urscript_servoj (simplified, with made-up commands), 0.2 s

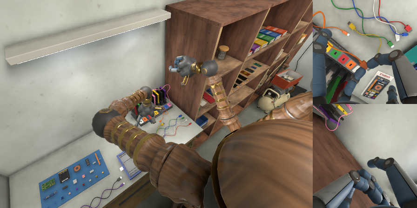R joints -11 9 7 131 -4 -74 2, 749 -211 470, 91 0 -42, 42 0 91, 0, tips 0 33 117, 23 0 179, 1 -8 152, -23 0 179. L joints 18 72 -111 71 78 -65 59, 720 41 116, -1 0 -100, -100 0 1, 10, tips 0 20 161, 116 0 177, 1 -9 162, -124 0 174. Torso joints 642. Base. Camera 138 368 1020, 55 -38 -74, -59 -80 -3
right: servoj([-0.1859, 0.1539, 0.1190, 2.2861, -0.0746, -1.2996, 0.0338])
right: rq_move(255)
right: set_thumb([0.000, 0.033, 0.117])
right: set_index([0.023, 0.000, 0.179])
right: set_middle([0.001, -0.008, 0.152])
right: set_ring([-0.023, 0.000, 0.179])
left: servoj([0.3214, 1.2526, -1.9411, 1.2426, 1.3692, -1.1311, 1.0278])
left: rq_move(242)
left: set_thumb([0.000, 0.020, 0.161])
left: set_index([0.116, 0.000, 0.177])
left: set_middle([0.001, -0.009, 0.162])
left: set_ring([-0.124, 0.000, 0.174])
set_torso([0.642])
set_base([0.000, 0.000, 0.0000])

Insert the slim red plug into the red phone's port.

right: servoj([-0.1859, 0.1534, 0.1190, 2.2847, -0.0747, -1.2975, 0.0338])
right: set_thumb([0.000, 0.035, 0.122])
right: set_middle([0.000, -0.020, 0.140])
left: servoj([0.3359, 1.2046, -1.9669, 1.1841, 1.3483, -1.0814, 0.9807])
left: rq_move(255)
left: set_thumb([0.000, 0.008, 0.152])
left: set_middle([0.000, 0.011, 0.144])
left: set_ring([-0.129, 0.000, 0.171])
set_base([0.000, 0.000, 0.0001])
